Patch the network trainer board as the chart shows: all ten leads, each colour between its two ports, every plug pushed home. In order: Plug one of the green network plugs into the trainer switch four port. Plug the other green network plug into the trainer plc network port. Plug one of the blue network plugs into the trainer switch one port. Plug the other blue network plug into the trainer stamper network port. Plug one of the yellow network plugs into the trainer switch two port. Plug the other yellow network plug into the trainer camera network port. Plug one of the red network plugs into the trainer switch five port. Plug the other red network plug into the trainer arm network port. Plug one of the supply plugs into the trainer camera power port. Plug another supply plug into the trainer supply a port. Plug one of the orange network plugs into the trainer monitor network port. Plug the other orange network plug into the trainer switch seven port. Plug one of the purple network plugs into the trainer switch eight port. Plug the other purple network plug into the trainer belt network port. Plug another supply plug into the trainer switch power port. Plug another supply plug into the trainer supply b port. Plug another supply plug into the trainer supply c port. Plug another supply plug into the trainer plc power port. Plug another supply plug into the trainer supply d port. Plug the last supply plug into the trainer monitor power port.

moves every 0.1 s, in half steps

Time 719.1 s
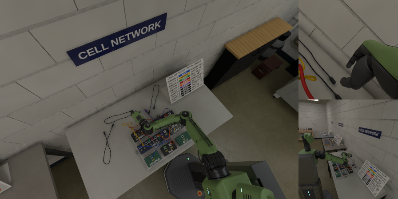C565 R474785345478587544439453563016t515525624i515569625m506543574r490540566e572751328

hold
R506500507497510505500
R513500517491522513500
R517500524488528516500
R519500524488530518500
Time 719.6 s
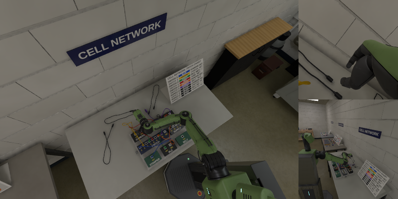C565 R477785349477588542454452575016t515525624i515569625m506543574r490540566e572751328

R519500522488530518500
R520500519490530517500
R519502517490530517500
R521504517490530517500
R521506517490530517500
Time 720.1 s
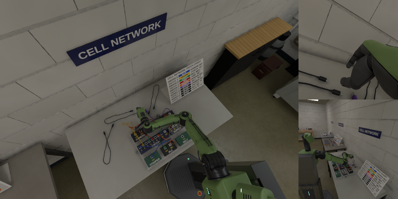C565 R482786354474588540486455588016t515525624i515569625m506543574r490540566e572752327

R521508517491530519500
R523508514493530519500
R523508514493530519500
R522510512493530519500
R522514510493530519500
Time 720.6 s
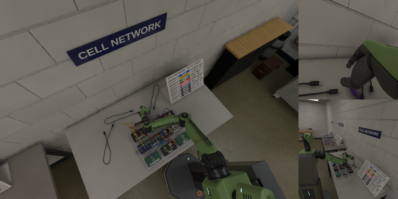C565 R487789358469586542519463591016t515525624i515569625m506543574r490540566e571754326

R523514508493530519500
R523514506495530518500
R523516502495530518500
R523518500495530518500
R522516498495532518500
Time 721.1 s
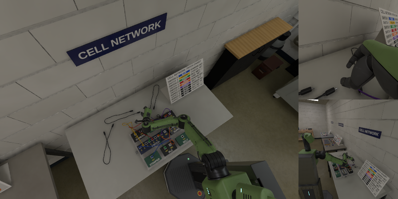C565 R493793359467582546550474583016t515525624i515569625m506543574r490540566e570758323

R522518496495532518500
R523518493497530520500
R523518493499530519500
R523520492497532520500
R521520492499532517500
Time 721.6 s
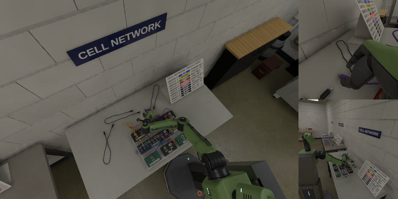C565 R499798358467578554576488564016t515525624i515569625m506543574r490540566e569763320

R520520490499532517500
R518518489501530516500
R512514490499522513500
hold
hold
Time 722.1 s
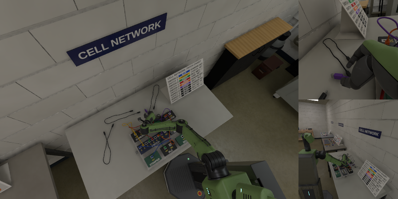C565 R502802356469575559587497549016t515525624i515569625m506543574r490540566e567766316

R502500499
hold
hold
hold
R504498499
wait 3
R497506511498502499500
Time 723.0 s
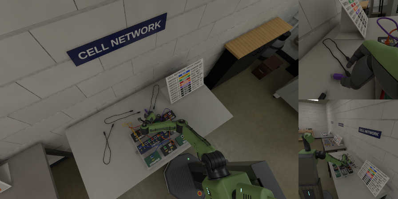C565 R503802356470575559587497549016t515525624i515569625m506543574r490540566e567766317

R491514521495502495500
R489518526492502494500
R491520526493502496500
R493520521493502496500
R494520516493500498500
